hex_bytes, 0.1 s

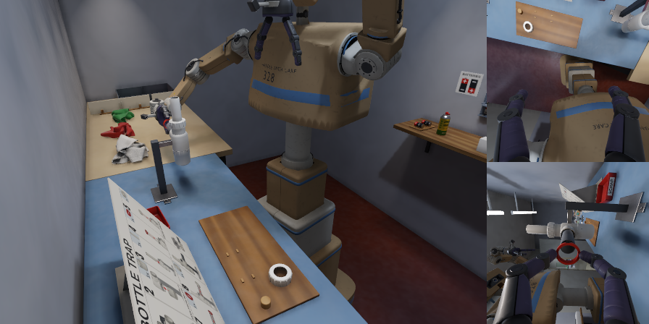R -311 402 1132, 41 0 -91, 0 100 0, 35, tips 0 -26 146, 0 26 146. L 83 120 827, 0 100 0, -63 0 78, 126, tips 0 75 146, 0 -74 147. Base. Camera 592, -1 46 89, 100 3 0

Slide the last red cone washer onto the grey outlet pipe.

800800800800800800D6F800800800800800800800800800800800800000800800800800800800800800800
